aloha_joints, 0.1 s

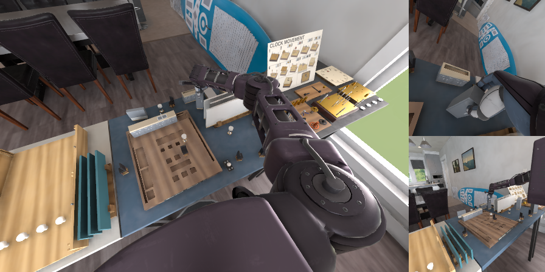R joints 73 34 -87 61 45 -62 70, 661 -255 121, -1 0 -100, 87 -49 0, 27, tips 13 20 104, 20 59 105, 5 60 105, -8 34 52, -17 33 47. Torso joints 683. Base. Head -25 58. Camera 115 -31 629, 48 -22 -85, -42 -91 0
[1.282, 0.593, -1.511, 1.073, 0.793, -1.076, 1.224, 0.33, 0.013, 0.020, 0.104, 0.020, 0.059, 0.105, 0.005, 0.060, 0.105, -0.008, 0.034, 0.052, -0.017, 0.033, 0.047, 0.683, 0.000, 0.000, 0.000, -0.435, 1.011]

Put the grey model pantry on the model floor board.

[1.372, 0.664, -1.540, 1.244, 0.848, -1.152, 1.214, 0.14, 0.015, 0.040, 0.098, 0.019, 0.047, 0.102, 0.005, 0.049, 0.101, -0.008, 0.034, 0.051, -0.017, 0.033, 0.046, 0.682, 0.000, 0.000, 0.000, -0.432, 1.012]
